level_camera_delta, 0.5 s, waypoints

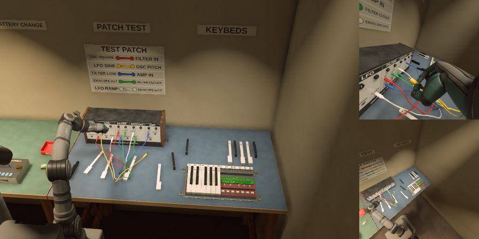R -395 1062 1369, 20 87 46, 98 -19 -8, 0, tips 15 30 91, 16 45 92, 6 39 51. Base. Camera 1244, 0 58 81, 100 0 0

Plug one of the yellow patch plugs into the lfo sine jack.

R473623562510500481500t501513492i503486490m499500501 B500500500
